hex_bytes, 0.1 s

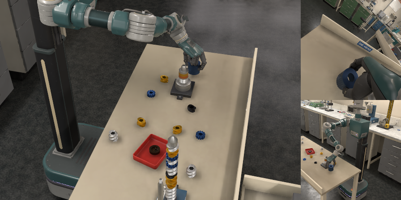R 183 1082 1511, 1 100 1, 88 -1 -48, 47, tips 15 15 124, 24 78 125, 6 77 125, -9 40 61, -21 40 55. Base. Camera 1919, -1 65 76, 100 1 0

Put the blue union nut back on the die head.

7FA7FC6E98107FE74DA9B800800800800800800800800800800800800800800800800800800
